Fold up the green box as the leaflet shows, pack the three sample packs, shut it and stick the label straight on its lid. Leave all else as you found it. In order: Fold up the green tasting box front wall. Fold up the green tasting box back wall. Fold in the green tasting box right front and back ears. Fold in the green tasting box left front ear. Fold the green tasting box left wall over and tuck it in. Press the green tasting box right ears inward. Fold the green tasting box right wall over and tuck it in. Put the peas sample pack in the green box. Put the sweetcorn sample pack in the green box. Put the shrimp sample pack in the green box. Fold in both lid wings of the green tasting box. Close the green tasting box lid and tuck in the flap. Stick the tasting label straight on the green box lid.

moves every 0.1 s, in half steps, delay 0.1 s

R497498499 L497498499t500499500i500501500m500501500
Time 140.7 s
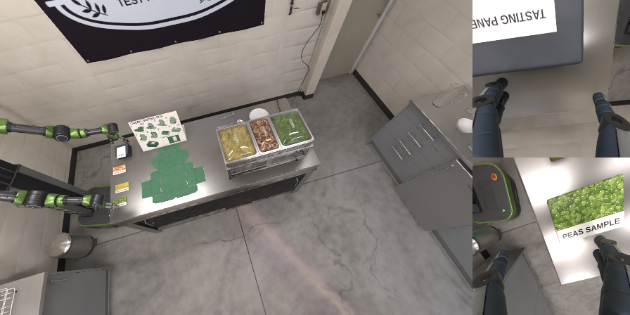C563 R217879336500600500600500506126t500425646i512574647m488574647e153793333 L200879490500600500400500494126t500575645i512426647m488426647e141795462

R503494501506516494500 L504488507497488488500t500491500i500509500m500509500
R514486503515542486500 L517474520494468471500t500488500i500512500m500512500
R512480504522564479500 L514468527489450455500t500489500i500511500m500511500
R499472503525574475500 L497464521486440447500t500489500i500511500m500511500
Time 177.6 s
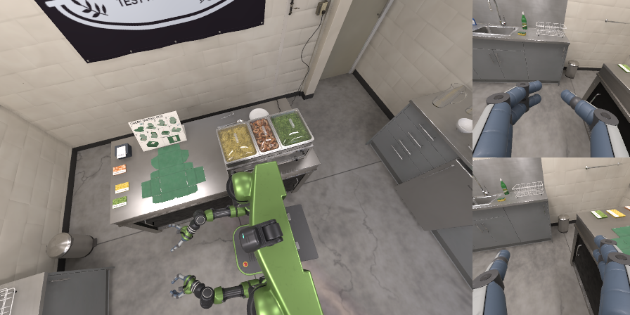C563 R377825277410541483482500598126t500425646i512574647m488574647e507819323 L389825210410541484483500598030t500524645i512477647m488477647e527819213

B543503496
B540503496
B537503496
B534502497
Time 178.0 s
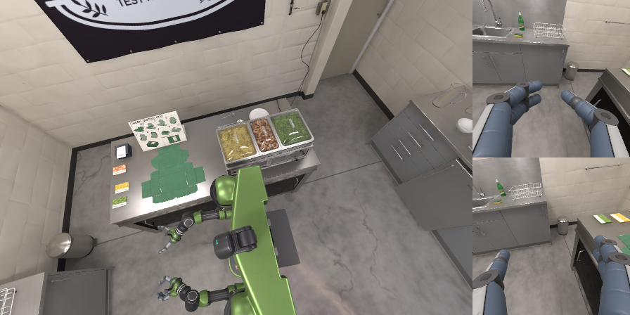C563 R357825274410541485483500599126t500425646i512574647m488574647e489819318 L368825207410541485484500599030t500524645i512477647m488477647e507819208

B530502498
B525502498
B521501497
B517501498
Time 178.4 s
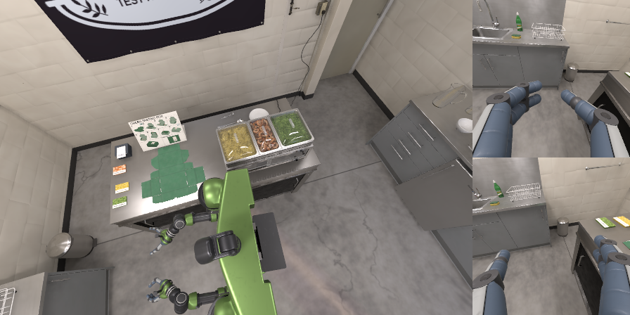C563 R344826272410541485484500599126t500425646i512574647m488574647e476819315 L355826205410541486485500599030t500524645i512477647m488477647e494819205

B513501499
B509501499
B505500499
hold
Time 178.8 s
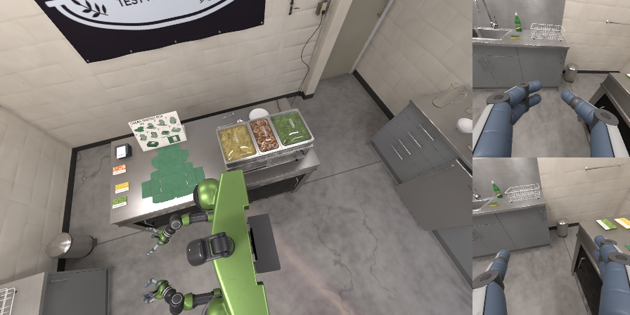C563 R339825272410541486484500599126t500425646i512574647m488574647e471819314 L350825205410541487485500599030t500524645i512477647m488477647e488819204

hold
hold
B501501498
B503502493
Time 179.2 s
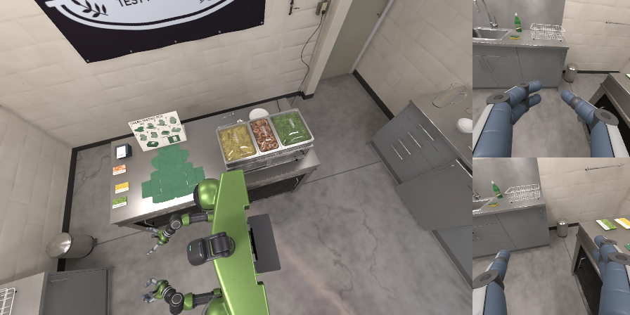C563 R340825272410540486485500599126t500425646i512574647m488574647e470819314 L350825205410541487485500599030t500524645i512477647m488477647e487819204

B507505486
B511507479
B514510472
B517512465
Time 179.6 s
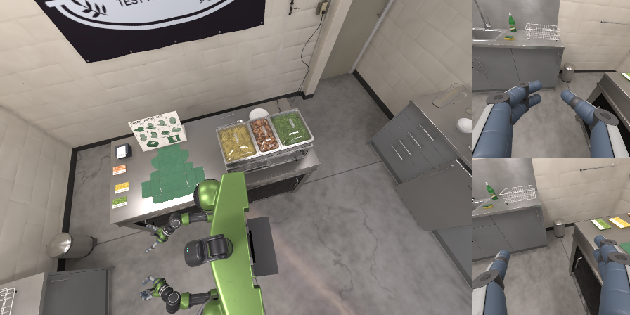C563 R337825276409540490489500599126t500425646i512574647m488574647e470819312 L344825209409541491490500600030t500524645i512477647m488477647e482819201

B520514458
B524516452
B526518446
B529520441
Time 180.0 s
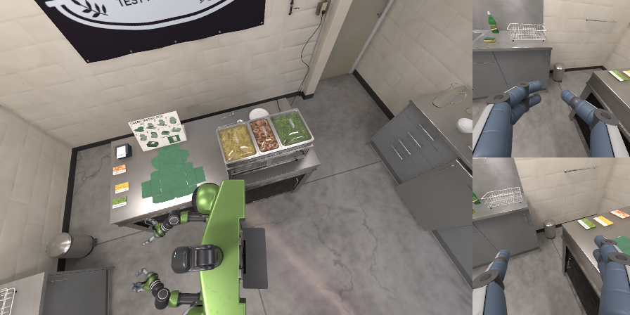C563 R332825288409540502503500600126t500425646i512574647m488574647e469819307 L330825221409541503504500600030t500524645i512477647m488477647e467819195

B532521436
B534522431
B536523427
B538524424
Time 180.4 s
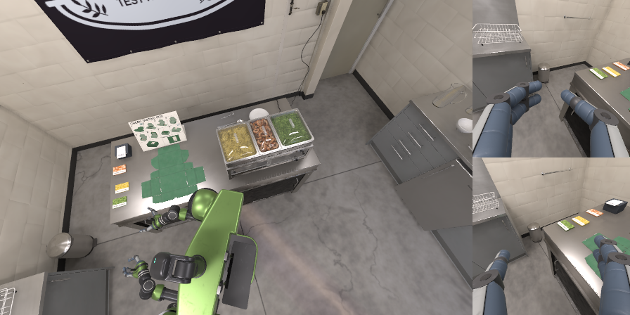C563 R328825307411540521523500597126t500425646i512574647m488574647e465819298 L312825241411541522524500597030t500524645i512477647m488477647e442819189

B539525421
B540526419
B541526418
B541526417
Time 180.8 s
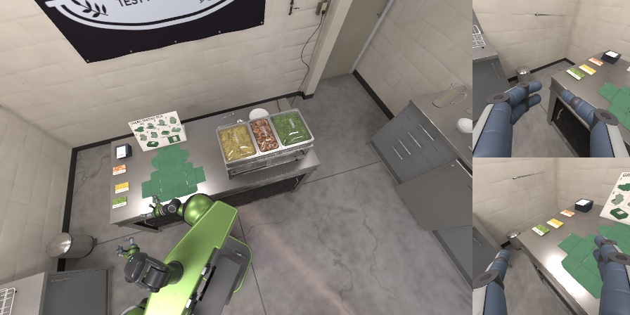C563 R328825331419540542546500589126t500425646i512574647m488574647e459819289 L297825271419541542546500589030t500524645i512477647m488477647e411819188

B541526417
B541526417
B541526418
B540526420
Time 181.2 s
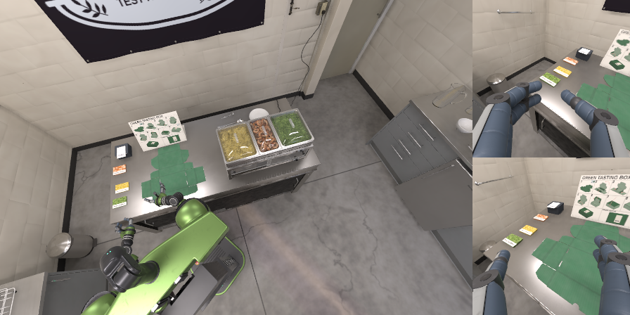C563 R334825355432541561567500575126t500425646i512574647m488574647e451819281 L289825305432541561567500574030t500524645i512477647m488477647e379819196

B538525423
B537523426
B535522429
B533522434
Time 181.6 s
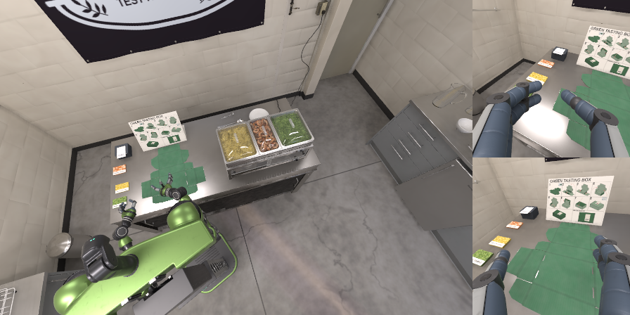C563 R344825375448541575582500557126t500425646i512574647m488574647e441819276 L289825337449541575583500556030t500524645i512477647m488477647e351819211

B530520438
B528518443
B525517449
B521515456
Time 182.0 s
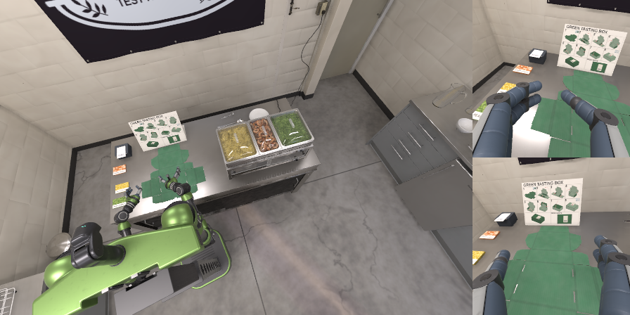C563 R356825389462541583591500541126t500425646i512574647m488574647e433819274 L294825361463541584592500540030t500524645i512477647m488477647e331819227

B518513462
B515511468
B512509475
B509506482
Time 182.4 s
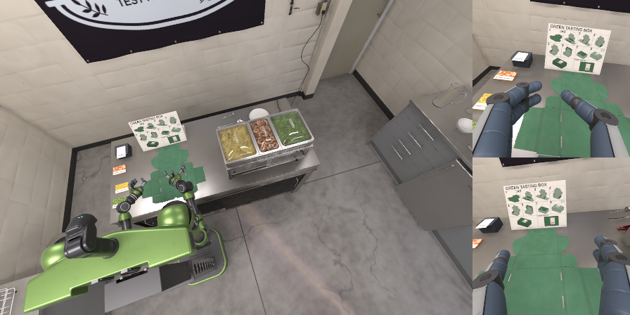C563 R363825395471541587595500532126t500425646i512574647m488574647e427819273 L299825374472541587595500531030t500524645i512477647m488477647e321819238

B505503490
hold
hold
hold
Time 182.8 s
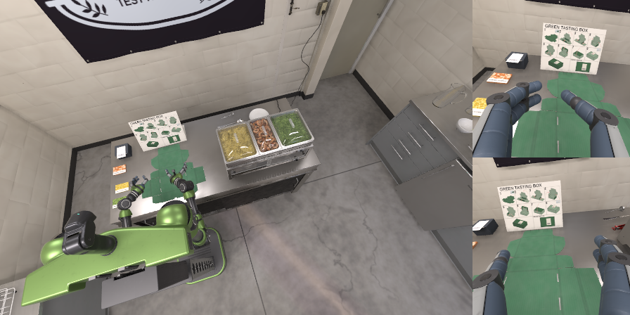C563 R366825398474541588596500528126t500425646i512574647m488574647e426819273 L302825379475541588596500527030t500524645i512477647m488477647e318819242

R501506497e499508503 L501506497e499508503
R500522500e499522503 L500522500e499522503
R498538501e499538503 L498538501e499538503
R500546500e500548500 L500546500e500548500
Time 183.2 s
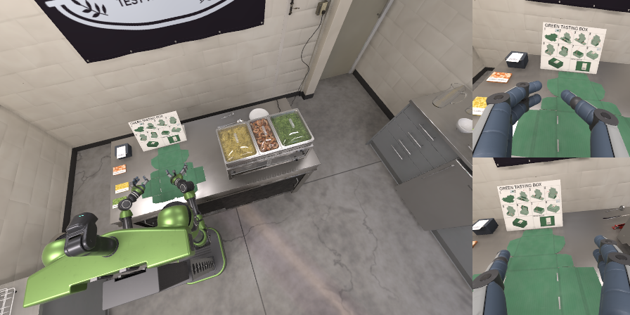C563 R367828397474541588596500528126t500425646i512574647m488574647e426820273 L302827378475541588596500527030t500524645i512477647m488477647e318820242

R501542497e500546500 L501542497e500546500
R502526496e500532500 L501526497e500532500
hold
R501502497 L501502497
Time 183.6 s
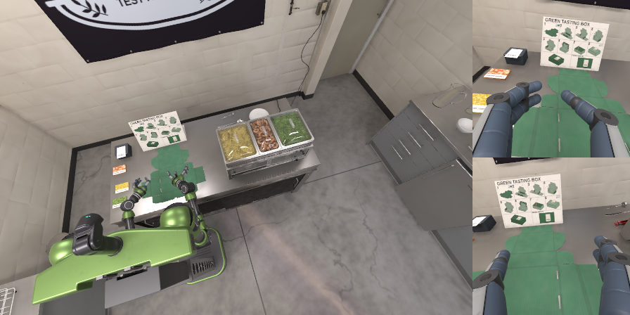C563 R366834397474540588596500528126t500425646i512574647m488574647e426828273 L302834379475541588596500527030t500524645i512477647m488477647e318828242

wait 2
Rt500499500i500501500m500501500
Rt500493497i500507497m500507497
Rt500484491i500516491m500516491
Rt500477484i500524485m500524485
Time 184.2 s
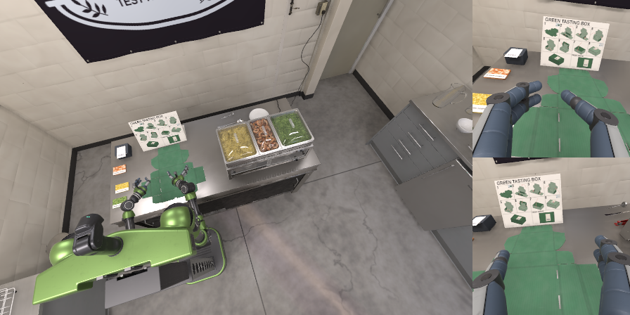C563 R366834397474541588596500528126t500423645i512575646m488575646e426828273 L302834379475541588596500527030t500524645i512477647m488477647e318828242

Rt500478484i500523484m500523484
hold
Rt500493494
hold
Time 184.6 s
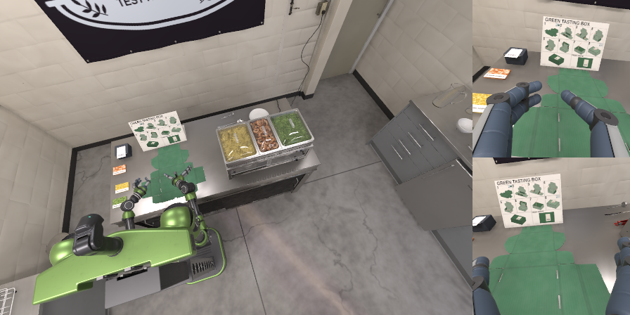C563 R366834397474541588596500528126t500399629i512599631m488599631e426828273 L302834379475541588596500527030t500524645i512477647m488477647e318828242

hold
R491528501486500497500 L523524481492516521500
R482556504473500491500 L548550463485530544500
R472578508464500487500 L564570451479542560500
